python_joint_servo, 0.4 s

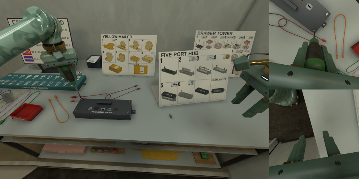R joints 125 71 -93 125 -117 129 -80, 377 -314 229, 0 -1 -100, 100 -1 0, 39. L joints 99 49 -72 87 141 -139 -64, 540 317 200, 0 2 -100, -42 91 1, 29. Torso joints 285. Base. Camera 171 4 476, 74 4 -68, 5 -100 0
right.servo_j([2.173, 1.242, -1.615, 2.179, -2.051, 2.251, -1.401])
right.gripper.move(0.039)
left.servo_j([1.728, 0.858, -1.251, 1.527, 2.463, -2.423, -1.118])
left.gripper.move(0.029)
torso.move(0.285)
base.move(0.000, 0.000, 0.000)

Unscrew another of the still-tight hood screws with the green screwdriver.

left.servo_j([1.722, 0.860, -1.248, 1.526, 2.457, -2.419, -1.126])
left.gripper.move(0.019)
